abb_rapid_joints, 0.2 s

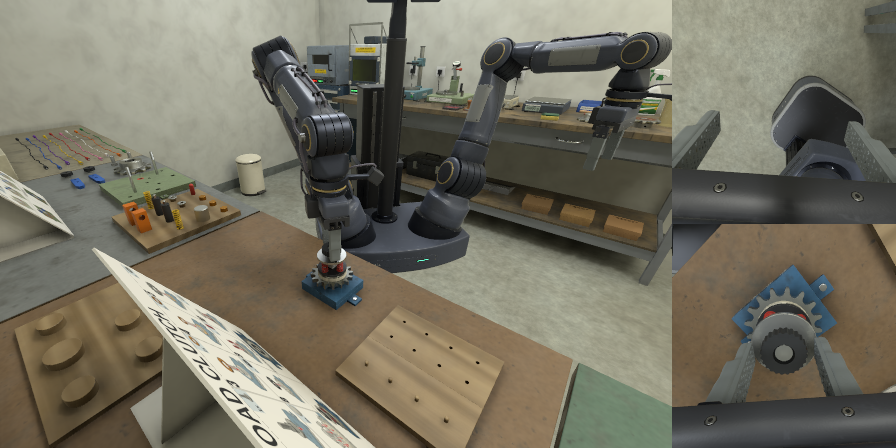R joints -5 3 3 109 -21 72 -81, 364 -237 111, 0 1 -100, 100 10 0, 52. L joints 2 -14 -15 92 -23 94 8, 272 420 221, 0 0 -100, 48 -88 0, 110. Torso joints 420. Base. Camera 893 -303 464, -86 13 -49, 15 99 -1
T_ROB_R: MoveAbsJ [-4.8,2.9,3.1,108.9,-20.6,72.3,-80.6], vmax, fine, tool0;
T_ROB_R: g_MoveTo 51.9;
T_ROB_L: MoveAbsJ [2.1,-14.0,-15.2,92.4,-23.0,94.2,8.5], vmax, fine, tool0;
T_ROB_L: g_MoveTo 110.0;
Set_torso [420.3];
Set_base [0.0,0.0,0.0];

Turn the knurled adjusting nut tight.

T_ROB_R: MoveAbsJ [-4.1,3.0,3.9,108.8,-20.7,72.5,-106.4], vmax, fine, tool0;
